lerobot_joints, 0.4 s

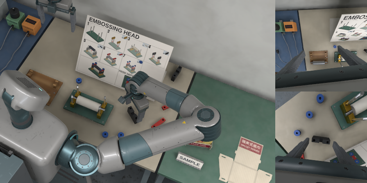R joints 111 48 -122 130 -90 69 -69, 463 -240 61, 0 0 -100, 53 85 0, 93. L joints 118 42 -97 106 -67 95 -103, 549 210 293, 0 0 -100, 22 -98 0, 128. Torso joints 633. Base. Camera -295 -490 1617, 48 16 -86, 47 -87 10
{"right_j1.pos": 110.8, "right_j2.pos": 48.2, "right_j3.pos": -121.7, "right_j4.pos": 130.3, "right_j5.pos": -89.8, "right_j6.pos": 69.2, "right_j7.pos": -69.4, "right_grip.pos": 73, "left_j1.pos": 118.3, "left_j2.pos": 41.5, "left_j3.pos": -96.9, "left_j4.pos": 106.3, "left_j5.pos": -66.7, "left_j6.pos": 95.3, "left_j7.pos": -102.9, "left_grip.pos": 100, "t1.pos": 633.5, "forward.pos": 0.0, "left.pos": 0.0, "turn_left.pos": 0.0}

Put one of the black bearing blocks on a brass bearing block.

{"right_j1.pos": 106.5, "right_j2.pos": 47.6, "right_j3.pos": -122.9, "right_j4.pos": 129.7, "right_j5.pos": -94.9, "right_j6.pos": 67.3, "right_j7.pos": -67.8, "right_grip.pos": 73, "left_j1.pos": 118.3, "left_j2.pos": 41.5, "left_j3.pos": -96.9, "left_j4.pos": 106.3, "left_j5.pos": -66.7, "left_j6.pos": 95.4, "left_j7.pos": -102.9, "left_grip.pos": 100, "t1.pos": 633.5, "forward.pos": 0.0, "left.pos": 0.0, "turn_left.pos": 0.0}
